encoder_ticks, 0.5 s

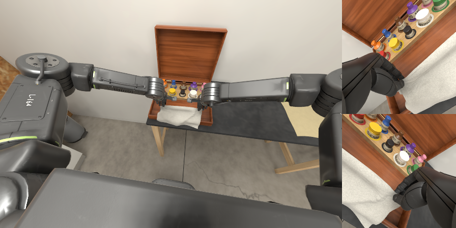R joints 98 31 -119 108 -124 61 -89, 513 -86 936, -14 -1 -99, 99 0 -14, 0, tips 13 38 102, 15 49 105, 3 48 105, -10 43 102, -23 44 92. L joints 93 36 -113 110 54 -64 86, 513 105 935, -14 0 -99, -99 0 14, 0, tips 12 -39 101, 16 -48 106, 3 -46 104, -11 -41 102, -23 -43 92. Torso joints 766. Base. Head 8 55. Camera 126 10 1425, 56 8 -82, 14 -99 0
3165,2398,697,3281,642,2747,1035,0,13,38,102,15,49,105,3,48,105,-10,43,102,-23,44,92,3112,2461,761,3296,2661,1321,3032,0,12,-39,101,16,-48,106,3,-46,104,-11,-41,102,-23,-43,92,766,0,0,2048,2140,2675

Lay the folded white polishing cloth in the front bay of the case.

3117,2353,695,3134,657,2682,966,0,17,58,92,17,33,99,4,41,102,-11,43,102,-23,45,92,3080,2408,747,3150,2682,1395,2970,0,16,-59,90,16,-31,98,4,-41,102,-11,-41,102,-23,-43,92,763,0,0,2048,2139,2674
